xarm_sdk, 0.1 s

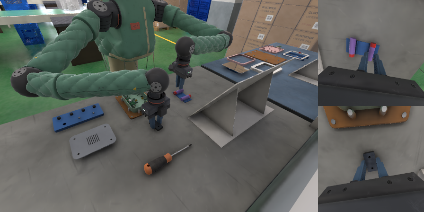R 730 -382 15, 0 0 -100, 2 100 0, 29. L 635 -121 52, 0 0 -100, -98 18 0, 17. Camera 1042 -679 473, -54 54 -64, 69 72 3
right.set_servo_cartesian([729.8, -382.5, 15.3, 179.9, 0.3, 178.6])
right.set_gripper_position(225)
left.set_servo_cartesian([634.6, -120.5, 51.9, -179.8, -0.1, -100.1])
left.set_gripper_position(135)

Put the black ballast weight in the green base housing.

right.set_servo_cartesian([729.6, -382.7, 17.9, 180.0, 0.4, 178.6])
right.set_gripper_position(150)
left.set_servo_cartesian([634.8, -120.5, 51.8, -179.8, -0.1, -100.1])
